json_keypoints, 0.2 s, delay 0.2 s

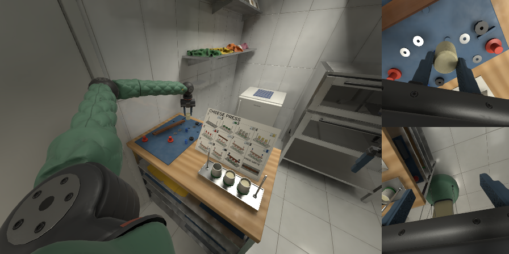R 670 -213 1200, 0 0 -100, 0 -100 0, 110. L 779 681 1047, 0 0 -100, 72 -69 0, 38. Base. Head 42 34. Camera 129 63 1540, 61 55 -57, 67 -74 0
{"right": {"points": [669.9, -213.1, 1320.3, 669.7, -148.1, 1200.3, 669.5, -278.1, 1200.3]}, "left": {"points": [778.4, 680.3, 1167.0, 799.7, 660.4, 1047.0, 757.6, 700.7, 1047.0]}, "base": [0.0, 0.0, 0.000], "head": [0.733, 0.597]}

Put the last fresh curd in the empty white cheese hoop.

{"right": {"points": [669.9, -213.5, 1320.2, 669.7, -148.4, 1200.2, 669.5, -278.4, 1200.2]}, "left": {"points": [738.0, 604.8, 1191.2, 758.5, 584.3, 1071.2, 716.8, 624.3, 1071.2]}}
